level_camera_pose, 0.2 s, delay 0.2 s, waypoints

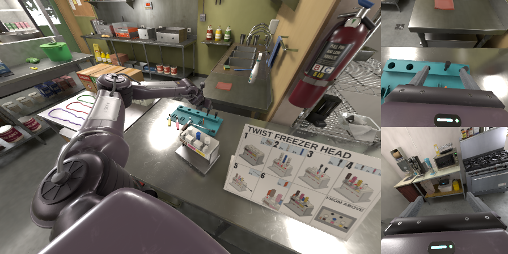R 537 161 -463, 95 26 -17, -23 24 -94, 110. L 93 477 691, 33 70 63, 88 0 -47, 79. Base. Head 40 44. Camera 612, 0 69 72, 100 0 0
R634540134595526483477524406110 L523619423533570563588500453079 B500500500 E500500

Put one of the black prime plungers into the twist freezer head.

L527624425533570563588500453079 E499500
